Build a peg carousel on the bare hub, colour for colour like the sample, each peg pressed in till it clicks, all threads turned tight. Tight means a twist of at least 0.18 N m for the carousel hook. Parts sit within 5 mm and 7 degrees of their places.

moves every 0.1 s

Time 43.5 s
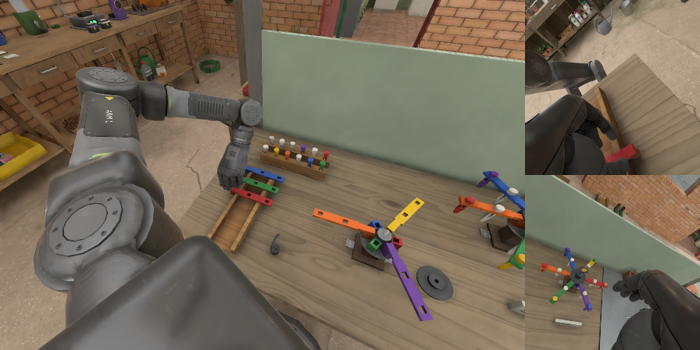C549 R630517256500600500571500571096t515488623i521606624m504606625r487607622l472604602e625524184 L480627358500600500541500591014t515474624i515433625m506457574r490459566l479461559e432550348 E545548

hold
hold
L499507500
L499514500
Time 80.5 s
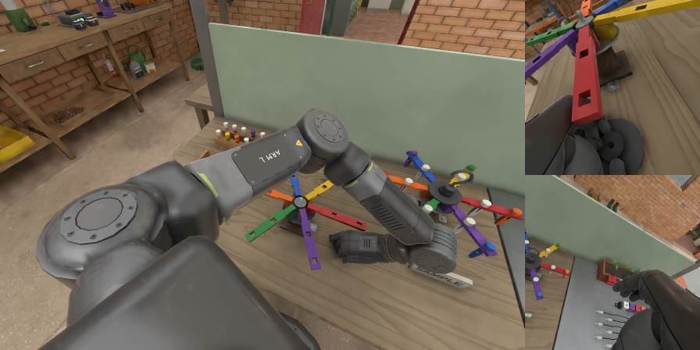C549 R630517256500600500571500571096t515488623i521606624m504606625r487607622l472604602e625523185 L563645313505598520597500476020t517478606i517430608m506457574r490460566l479461560e528563330 E545548

Lt500498500i500505500
Li499500500
Lt499500500i500501499
Lt500497499i501504498m500500498r500500498l500500498
Lt500494499i501507498m500500497r500500497l501500497
Lt500494499i501508498m500500497r500500497
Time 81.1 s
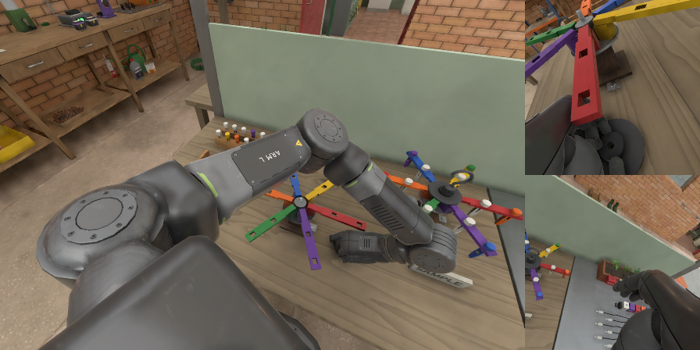C549 R630517256500600500571500571096t515488623i521606624m504606625r487607622l472604602e625523185 L564645313505598520597500476017t517476606i517432607m506457572r490460564l479461558e528563330 E545548

Lt500493499i501509498m500500497r500500497l501499497
L498495498m500500497r500500497
L497491495m500500497r500500497l500500498
L495491489t500494498i501507497m500500497r500500497l500500498e504494497
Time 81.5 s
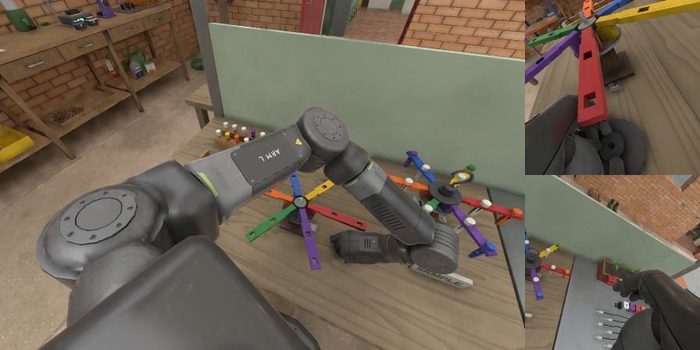C549 R630517256500600500571500571096t515488623i521606624m504606625r487607622l472604602e625523185 L563643312505598520597500476017t517476607i517433608m506457568r490460561l479460555e528562330 E545548

L493494483t501496498i501505498m500500497l500500498
L492496480t501497498i501504498m500500497r500499498l500499498
L493496482m500499498
L496490490t500498499r500498499l500499499
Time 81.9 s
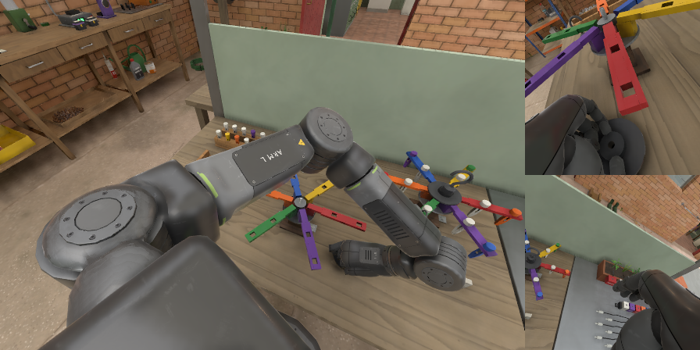C549 R630517256500600500571500571096t515488623i521606624m504606625r487607622l472604602e625524185 L561641305505598520597500476017t518476606i517432608m506456565r490459558l479460553e530562329 E545548

L498482497
L499470500
L498462500
L498457501500499500500e499469504
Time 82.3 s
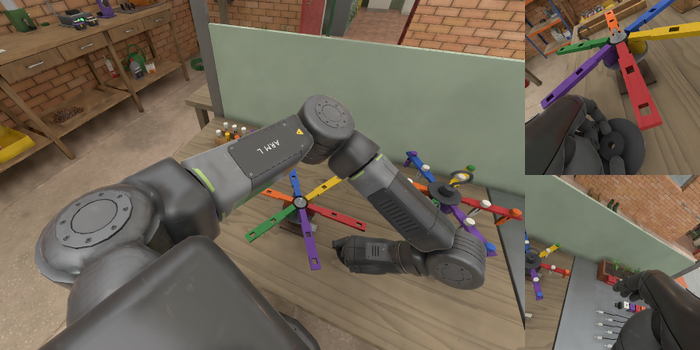C549 R630517256500600500571500571096t515488623i521606624m504606625r487607622l472604602e625524185 L560630304505598520597500476017t517476607i517432608m506456565r490458558l478459552e529555331 E545548

L496457503500496501500e498461503
L490458509499489500500t500497498i501506498e489465510
L482460517498480500500t500496498i501507498m500500499r499499499e477476520
L475466525498472500500t500495498l500499499e466480527
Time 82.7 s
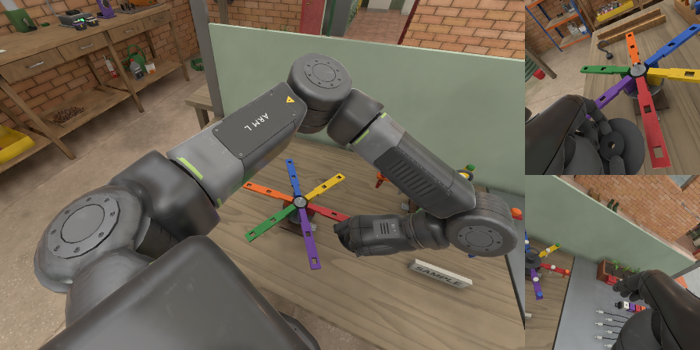C549 R630517256500600500571500571096t515488623i521606624m504606625r487607622l472604602e625524185 L556612308502598519600500492017t517476606i517432608m506456564r490458557l478459552e523541336 E545548

L470473529498467500500t500494498i501508497e461473525
L467481531498464501500i501509496m500499499r500499499e460470521
L467487530499463501500t500493497e456480521
L468490531500462501500t500495498i501508497e451491522
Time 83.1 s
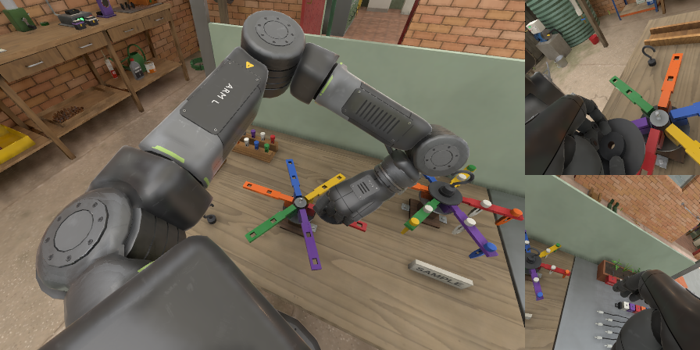C549 R630517256500600500571500571096t515488623i521606624m504606625r487607622l472604602e625524184 L543603320492599515590500543017t517476607i517432608m506455563r490457556l478458551e505530346 E545548

L468496530501464502500i501507498e453499519
L472501528502468502500t500498499i501504499e457506516
L477507522502475502500i501505498m500501501r500501500e465510512
L485513513502484501500l501501501e479513508
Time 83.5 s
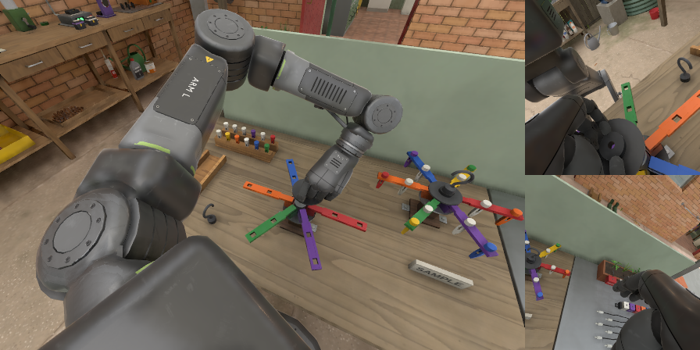C549 R630517256500600500571500571096t515488623i521606624m504606625r487607622l472604602e625524184 L531603331483598511560501580017t517476607i517432608m506455563r490457556l478458551e487532353 E545548

L493517506501492500500r500501501e492511504
L497517501e499509502
L499515499m500500501e502508501
L499509499e503504500
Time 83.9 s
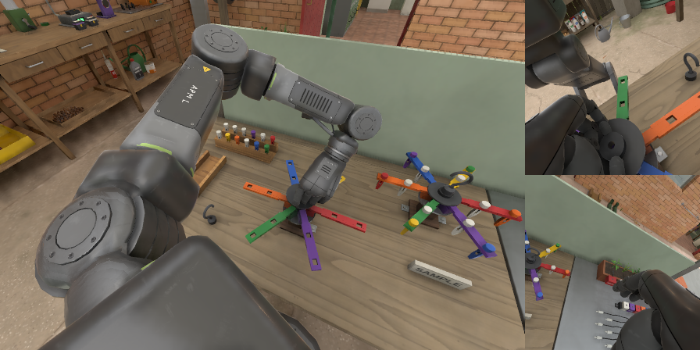C549 R630518256500600500571500571096t515488623i521606624m504606625r487607622l472604602e625524184 L530612333482598511554501584017t517476607i517432608m506456564r490458557l479459552e485537355 E545548

L499503500
hold
hold
hold
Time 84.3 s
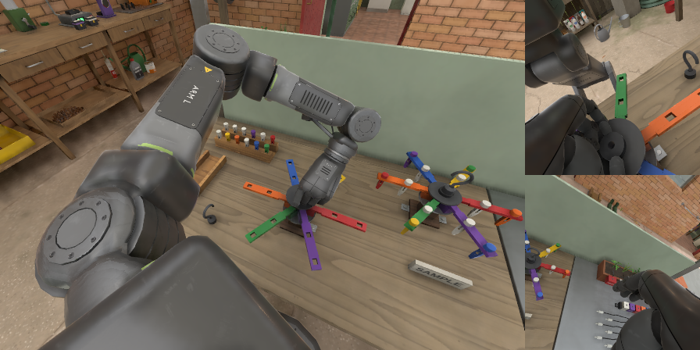C549 R630517256500600500571500571096t515488623i521606624m504606625r487607622l472604602e625524184 L530612333482598511555500584017t517476607i517432608m506456565r490458557l479459552e485537355 E545548

hold
L499499499
hold
L499499499
hold
L499499499
hold
L499499499
L499499498500500498500
